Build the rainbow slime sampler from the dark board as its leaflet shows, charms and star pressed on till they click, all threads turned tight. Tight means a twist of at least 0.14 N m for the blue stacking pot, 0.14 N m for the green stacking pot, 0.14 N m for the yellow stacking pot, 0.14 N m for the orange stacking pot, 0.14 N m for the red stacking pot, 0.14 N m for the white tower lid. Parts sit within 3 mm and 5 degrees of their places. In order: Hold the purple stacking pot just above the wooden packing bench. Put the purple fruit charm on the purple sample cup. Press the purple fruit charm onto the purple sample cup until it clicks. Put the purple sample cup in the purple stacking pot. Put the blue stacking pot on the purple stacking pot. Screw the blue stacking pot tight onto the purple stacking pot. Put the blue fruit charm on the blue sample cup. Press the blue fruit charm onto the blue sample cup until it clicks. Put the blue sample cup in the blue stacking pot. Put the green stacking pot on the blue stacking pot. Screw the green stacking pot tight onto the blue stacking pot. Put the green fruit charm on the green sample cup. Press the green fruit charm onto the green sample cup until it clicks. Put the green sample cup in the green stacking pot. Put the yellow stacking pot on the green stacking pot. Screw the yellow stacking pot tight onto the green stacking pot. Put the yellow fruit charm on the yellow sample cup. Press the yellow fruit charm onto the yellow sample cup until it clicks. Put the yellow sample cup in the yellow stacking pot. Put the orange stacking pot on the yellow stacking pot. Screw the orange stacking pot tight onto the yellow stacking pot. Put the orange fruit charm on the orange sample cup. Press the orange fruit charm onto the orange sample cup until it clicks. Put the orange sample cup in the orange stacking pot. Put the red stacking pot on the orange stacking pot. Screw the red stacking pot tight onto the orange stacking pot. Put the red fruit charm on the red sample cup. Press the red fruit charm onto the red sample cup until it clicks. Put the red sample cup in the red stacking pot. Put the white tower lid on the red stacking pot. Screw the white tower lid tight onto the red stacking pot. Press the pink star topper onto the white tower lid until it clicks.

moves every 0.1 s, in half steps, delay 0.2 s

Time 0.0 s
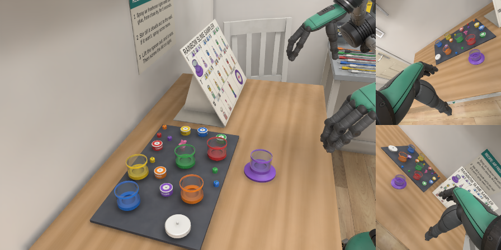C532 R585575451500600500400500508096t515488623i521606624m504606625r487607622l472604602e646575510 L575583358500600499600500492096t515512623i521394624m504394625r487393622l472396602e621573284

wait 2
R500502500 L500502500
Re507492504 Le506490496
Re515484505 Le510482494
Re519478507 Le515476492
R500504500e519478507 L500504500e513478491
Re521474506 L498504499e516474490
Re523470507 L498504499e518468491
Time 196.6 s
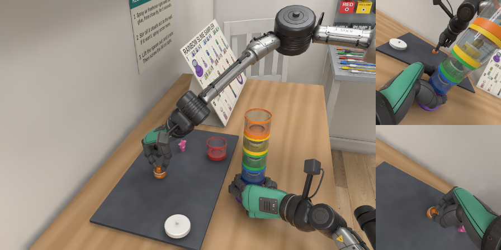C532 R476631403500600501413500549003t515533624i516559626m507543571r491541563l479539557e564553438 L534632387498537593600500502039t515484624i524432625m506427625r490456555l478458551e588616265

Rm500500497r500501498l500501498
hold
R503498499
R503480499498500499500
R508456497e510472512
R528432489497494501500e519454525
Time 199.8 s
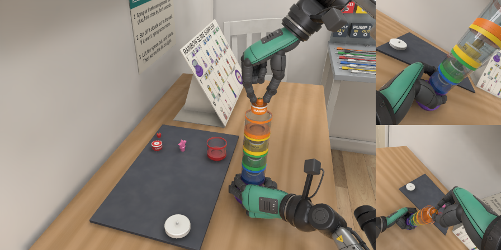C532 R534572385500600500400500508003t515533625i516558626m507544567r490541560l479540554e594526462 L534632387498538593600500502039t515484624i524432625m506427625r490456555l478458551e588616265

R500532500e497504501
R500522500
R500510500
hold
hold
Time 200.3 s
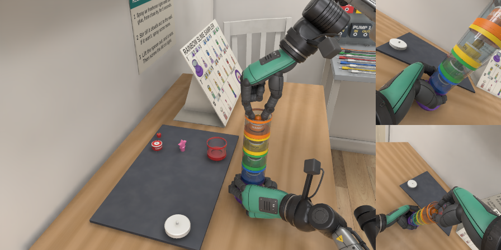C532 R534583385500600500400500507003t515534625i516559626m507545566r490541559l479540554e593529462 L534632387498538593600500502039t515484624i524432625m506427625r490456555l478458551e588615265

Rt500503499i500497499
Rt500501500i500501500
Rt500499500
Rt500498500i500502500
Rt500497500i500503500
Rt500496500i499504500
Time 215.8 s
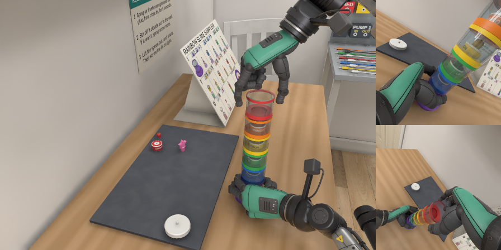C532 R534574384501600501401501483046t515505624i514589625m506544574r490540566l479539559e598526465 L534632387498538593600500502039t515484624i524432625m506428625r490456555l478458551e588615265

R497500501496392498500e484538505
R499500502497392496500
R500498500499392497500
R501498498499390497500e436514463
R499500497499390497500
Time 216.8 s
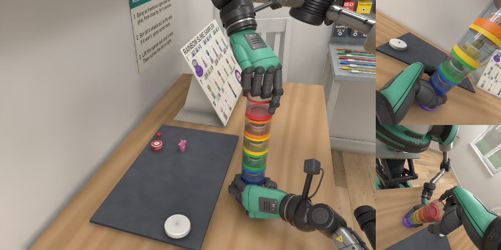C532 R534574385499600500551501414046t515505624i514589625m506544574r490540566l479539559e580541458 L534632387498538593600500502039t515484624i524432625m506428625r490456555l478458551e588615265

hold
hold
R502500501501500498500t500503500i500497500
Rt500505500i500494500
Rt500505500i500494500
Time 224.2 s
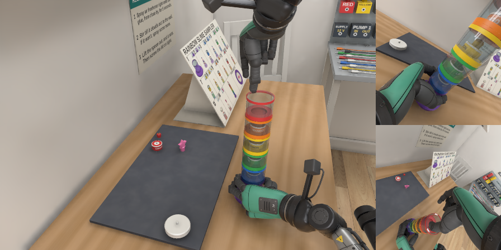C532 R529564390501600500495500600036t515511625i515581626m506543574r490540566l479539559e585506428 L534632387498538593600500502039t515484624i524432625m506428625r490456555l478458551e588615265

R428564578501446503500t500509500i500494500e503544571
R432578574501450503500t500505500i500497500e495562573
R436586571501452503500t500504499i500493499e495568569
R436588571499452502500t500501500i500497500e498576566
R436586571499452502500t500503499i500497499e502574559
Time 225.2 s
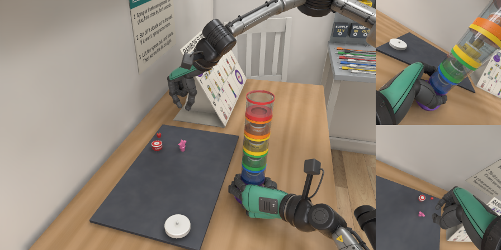C532 R491601430501600501416501554005t515531623i516560625m507543574r490540566l479539559e585535460 L534632387498538593600500502039t515484624i524432625m506428625r490456555l478458551e588615265

R437584569498454504500e480558499
R438578565498456504500e472560488
R451562554500466504500e474552485
R466544537500476504500t500499500e480542486
R482522518
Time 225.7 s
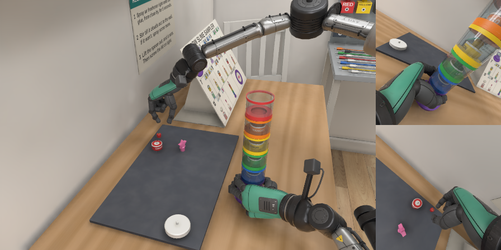C532 R475623448501600500401501516009t515529624i515564625m507543574r490540566l478539560e580550460 L534632387498538593600500502039t515484624i524432625m506428625r490456555l478458551e588615265

R493506505499496502500
hold
hold
R496520498
R493540496
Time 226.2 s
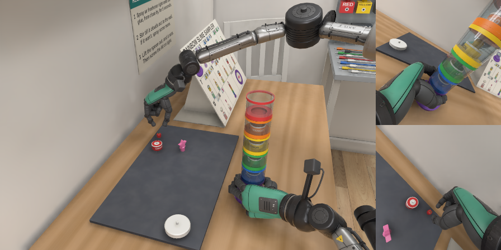C532 R472627452500600500400500508010t515529624i515564625m507543574r490540566l478539560e578556458 L534632387498538593600500502039t515484624i524432625m506428625r490456555l478458551e588615265

R495548497500498500500
R498538499
R500522500
hold
hold
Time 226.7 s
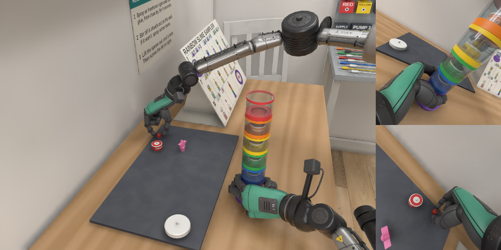C532 R471636451500600500400500507010t515529624i515564625m507543574r490540566l478539560e576561456 L534632387498538593600500502039t515484624i524432625m506428625r490456555l478458551e588615265

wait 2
R501500498t500504500i500496500
R501498498
Rt500504500i501495500
Rt500504500i501495500
Rt500501500i500497500
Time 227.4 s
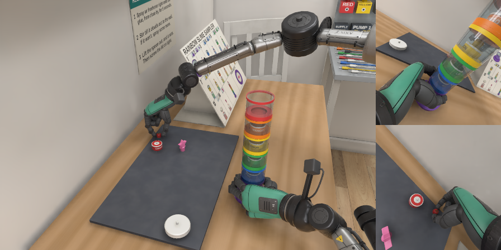C532 R471636451500600500400500507005t515532624i515561625m507543574r490540566l478539560e575561456 L534632387498538593600500502039t515484624i524432625m506428625r490456555l478458551e588615265

Rt500503499i500496499m500500499r500500499l501500499
Rt501505499i501495498m500500497r500500497l501500497
Rt500507498i501493498
Rm500500497r500500497l500500497
Rm500500497r500500497
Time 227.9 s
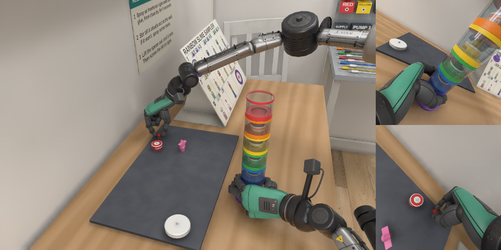C532 R471636451500600500400500507004t515533624i516559626m507543573r490540565l479539559e575561456 L534632387498538593600500502039t515484624i524432625m506428625r490456555l478458551e588615265

Rm500500497l500501498
Rt501506499m500500497r500501498
R500496500
R501482494m500501498r500501499l500501499
R502466483
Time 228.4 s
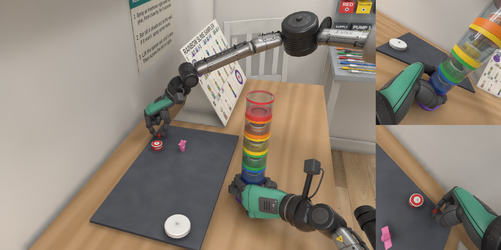C532 R471636451500600500400500507003t515533624i516559626m507544568r490540561l479540555e575561456 L534632387498538593600500502039t515484624i524432625m506428625r490456555l478458551e588615265

R501460458e501468498
R501462436e495468493
R499470435e495470488
R501480453e496480491
R500488473e496490494
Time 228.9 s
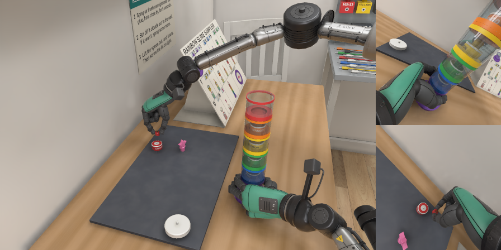C532 R471628441499600500400499507004t515533625i516559626m507545566r490541560l478541554e576555456 L534632387498538593600500502039t515484624i524432625m506428625r490456555l478458551e588615265

R502496487
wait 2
R500498500
hold
R501500498
R498508495
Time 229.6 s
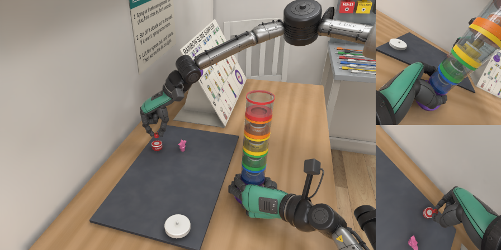C532 R471626436500600500400500507004t515533625i516559626m507545566r490541560l478541554e575553455 L534632387498538593600500502039t515484624i524432625m506428625r490456555l478458551e588615265

R498518490
R499518493
R499514497
R497508501
R497506501
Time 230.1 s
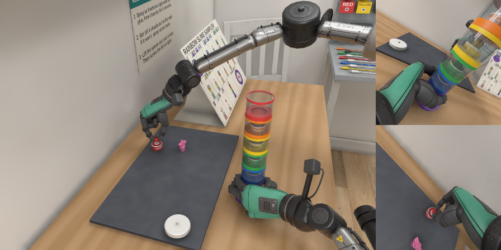C532 R471629435500600500400500507004t515533625i516559626m507545566r490541560l478541554e574554454 L534632387498538593600500502039t515484624i524432625m506428625r490456555l478458551e588615265

R499506502
R501508503
hold
hold
hold
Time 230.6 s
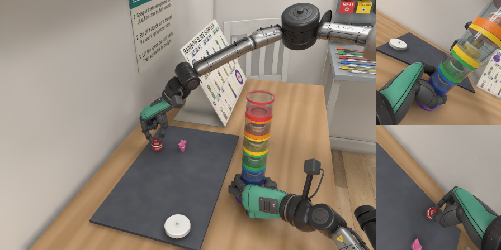C532 R470630435500600500400500507004t515533625i516559626m507545566r490541560l478541554e573555453 L534632387498538593600500502039t515484624i524432625m506428625r490456555l478458551e588615265

R502498501
R502494501
R502494501
hold
R503500499
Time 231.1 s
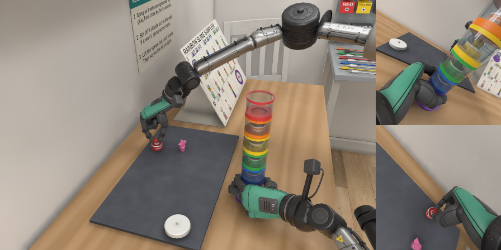C532 R470630435500600500400500507004t515533625i516559626m507545566r490541560l478541554e574555453 L534632387498538593600500502039t515484624i524432625m506428625r490456555l478458551e588615265

R501504498
R500508500
R500506500
R500504500
hold
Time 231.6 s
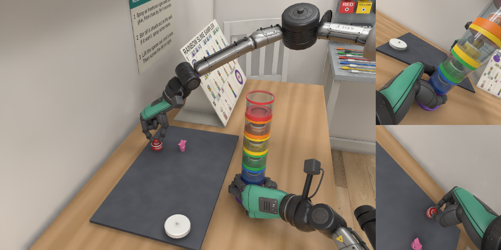C532 R470631435500600500400500507004t515533625i516559626m507545566r490541560l478541554e574555453 L534632387498538593600500502039t515484624i524432625m506428625r490456555l478458551e588615265

hold
hold
Rt500503499i500497499
Rt499500500i500499500
Rt500499500i500501500
Rt500499500i500502500
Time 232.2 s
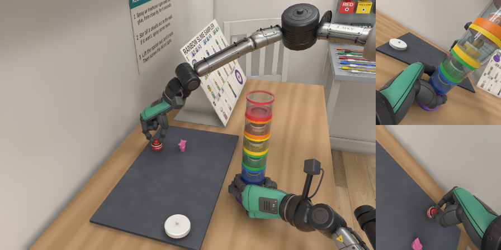C532 R470631435500600500400500507004t515533625i516559626m507545566r490541560l478541554e573555453 L534632387498538593600500502039t515484624i524432625m506428625r490456555l478458551e588615265

Rt501498500i500502500
Rt500497500i499503500
Rt500496500i499504500
Rt500498500m500499503r500500502l500500502
Rm500499505r500500503
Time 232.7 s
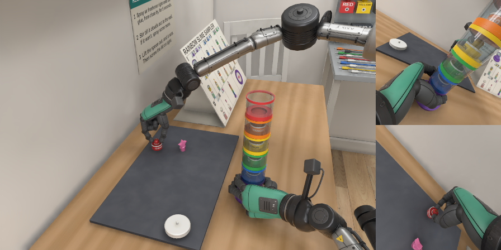C532 R470631435500600500400500507008t515530625i515562626m507545566r490541560l478541554e573555453 L534632387498538593600500502039t515484624i524432625m506428625r490456555l478458551e588615265

Rt500501500m500499505r500500503
Rl500500502
Rm499500502r500500502
Rm499500502r500500502l500500502
hold
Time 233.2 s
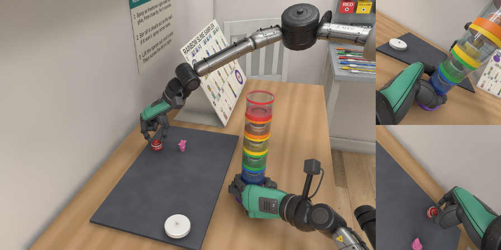C532 R470631435500600500400500507011t515529625i515565626m507543572r490541564l478541557e573555453 L534632387498538593600500502039t515484624i524432625m506428625r490456555l478458551e588615265

Rr500499502l500499501
Rl501498502
hold
R502490501
R502472501
R491468500
R476482499
R471498499
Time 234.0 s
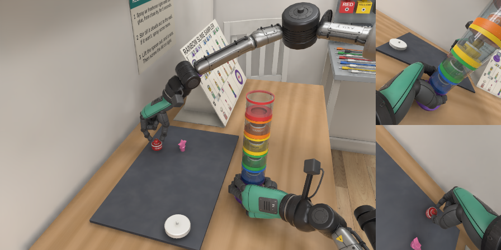C532 R471628435500600500400500507010t515529625i515565626m506543573r490540566l479539560e574554454 L534632387498538593600500502039t515484624i524432625m506428625r490456555l478458551e588615265

R485508499
R496512500 Lt500465490i497516495m500516494
R502518501
R500524500
R500534500e495510493
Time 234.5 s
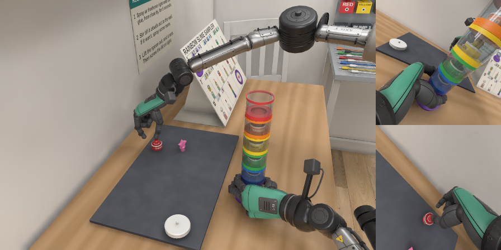C532 R466628435500600500400500507010t515529625i515565626m506543573r490540566l479539560e571556450 L534632387498538593600500502039t515484624i524432625m507428625r490456555l478458551e588615265

R500540500t500501499
R501544503
R502544505
Rt503502501
Rt504503501
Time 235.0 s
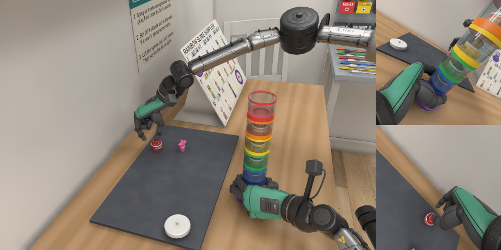C532 R466629435499600500400499507011t513528624i515565626m506543573r490540566l479539560e570557449 L535632387498537593600500502039t515484624i523432625m507428625r490456555l478458551e588615265

hold
R499528506
R499504506t505502501
R500488504
R504482502
R514482498t501501500
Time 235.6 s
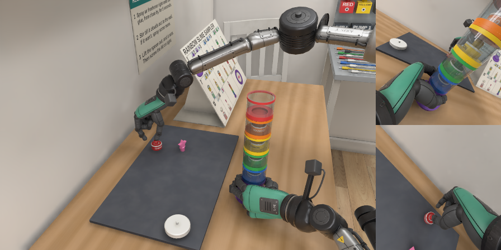C532 R466629435501600500400501507010t516529624i515565626m506543573r490540566l479539560e570557449 L534632387498537593600500502039t515484624i523432625m507428624r490456555l478458551e588616265

R527492500t498499500
R525500499
R512506499t498499500
R501514498
R500526500e495506493
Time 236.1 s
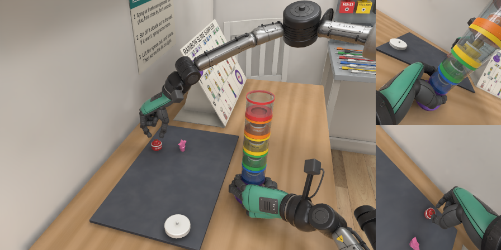C532 R471626435500600500400500507010t516529625i515565626m506543573r490540566l479539560e574554454 L534632387498538593600500502039t515484624i523432625m507428624r490456555l478458551e588616265

R500524500
hold
hold
hold
R500502500t500503500i501496500
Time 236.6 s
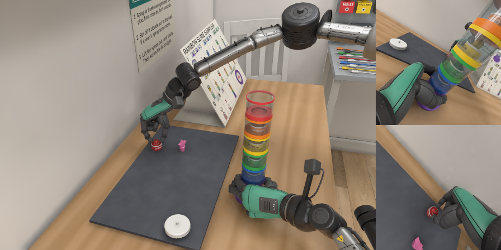C532 R471631435500600500400500507010t516529625i515565626m506543573r490540566l479539560e574555453 L534632387498537593600500503039t515484624i523432625m507428624r490456555l478458551e588615265

R499502502t500506500i501493500
Ri501493500
Rt499505500i500493500m500500501
Rt499503499i500495499l500500499
Rt500506498i501492497m500500498r500500498l500500498
Rm500500497r500500497l501500497
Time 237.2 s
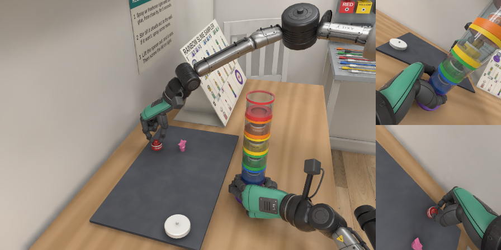C532 R470631435500600500400500507003t515533625i515560627m506543574r490540566l479539560e573555453 L534632387498538593600500502039t515484624i523432625m507428624r490456555l478458551e588615265

Rt501509498i501492498m500500497r500500497
Rm500500497r500500497l501500497
Rm500500497r500500497 Lt502465490
hold
Rm500500497r499501498l500501499
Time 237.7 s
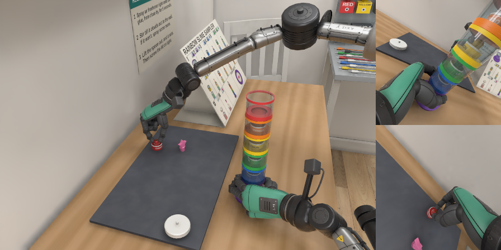C532 R470631435500600500400500507002t515534625i516558626m506543571r491540563l479539556e573555453 L534632387498538593600500502039t515484624i523432625m507428624r490456555l478458551e588615265

R500498500
R501480498
R507458495r500501499l500501499
R523436480
R542424465e531450527
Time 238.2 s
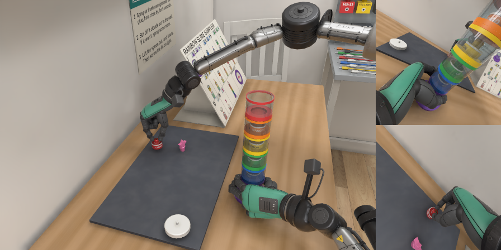C532 R471628435500600500400500507002t515534625i516558626m506544567r490540560l479540554e574555454 L534632387498538593600500502039t515484624i523432625m507428624r490456555l478458551e588615265

R555420456e536446527
R560422452
R561422450498502499500
R562426451
R562426451
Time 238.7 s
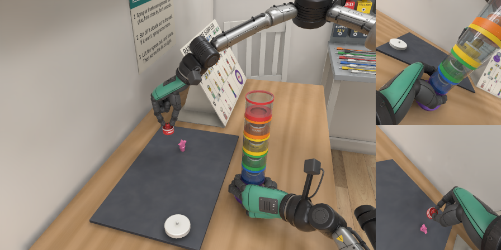C532 R483609425499600500400499507002t515534625i516558626m506544567r490541559l479541554e582543460 L534632387498538593600500502039t515484624i523432625m507428624r490456555l478458551e588615265

R561424450e529468510
R561422450e527464504
R561424450e524464501
R562424451
R562424451
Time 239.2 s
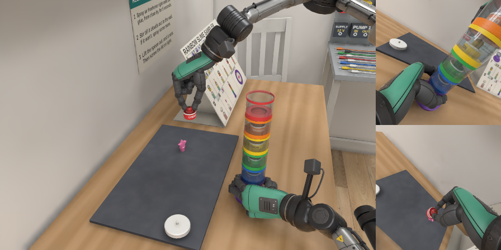C532 R499589413499600500400499508002t515534625i516558626m506544567r490541559l479541554e591535464 L534632387498538593600500502039t515484624i523432625m507428624r490456555l478458551e588615265

R561422450
R561424450
R562426448e515462487
R564432447e515458483
R571450442
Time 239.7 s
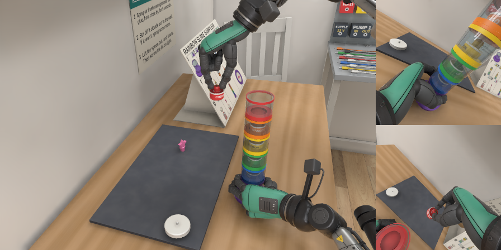C532 R513571401499600500400499508002t515534625i516558626m506544567r490541559l479541554e596527464 L534632387498538593600500502039t515484624i523432625m507428624r490456555l478458551e588615265

R574474441
R560490452
R541496467
R523500480e491502496
R512500490e489510499
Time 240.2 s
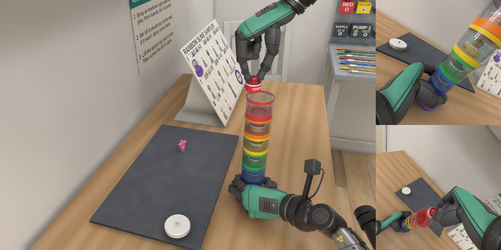C532 R531561387499600500400499508002t515534625i516558626m506544567r490541559l479541554e599520460 L534632387498538593600500502039t515484624i523432625m507428624r490456555l478458551e588615265

Re493508501
hold
hold
hold
R500520496
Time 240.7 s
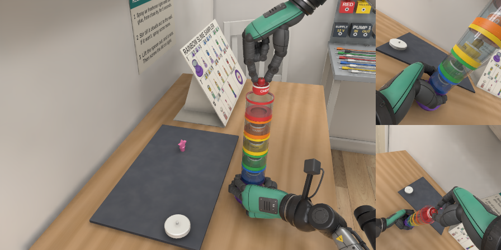C532 R534561385500600500400500508002t515534625i516558626m506544567r490541559l479541554e597520460 L534632387498538593600500502039t515484624i523432625m507428624r490456555l478458551e588615265

R500540496
R499546497502500501500t502508498m500501499r500501499
R500542500
R501532498
R501522498
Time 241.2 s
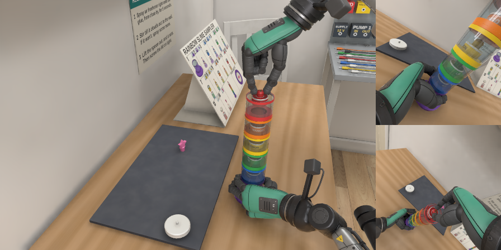C532 R534568384500600500400500508002t516534625i516558626m506544566r490542559l479541554e596522460 L534632387498538593600500502039t515484624i523432625m507428624r490456555l478458551e588615265

R500510500 Lt500465490i499516495m498516494
hold
hold
Rt500504499i500496499
Rt499500500i500501500
